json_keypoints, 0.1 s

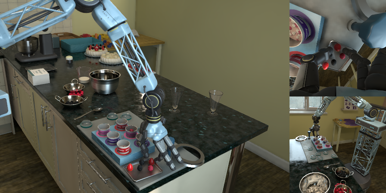R 596 -442 57, -1 -4 -100, 4 -100 4, 28, tips 0 -27 176, 30 125 157, 0 25 178, -30 125 157. Camera -228 -998 782, 73 55 -41, 61 -79 5
{"arm": {"points": [597.4, -437.2, 177.2, 595.3, -418.3, 56.3, 597.4, -466.4, 58.4], "thumb": [0.0, -26.8, 175.9], "index": [30.3, 124.8, 156.9], "middle": [0.0, 24.7, 178.3], "ring": [-30.3, 124.7, 157.0]}}

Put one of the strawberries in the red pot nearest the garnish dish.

{"arm": {"points": [597.1, -437.4, 171.1, 595.2, -418.5, 50.2, 597.4, -466.7, 52.3], "thumb": [0.0, -26.6, 175.8], "index": [30.3, 124.5, 157.1], "middle": [0.0, 24.8, 178.2], "ring": [-30.3, 125.0, 156.7]}}
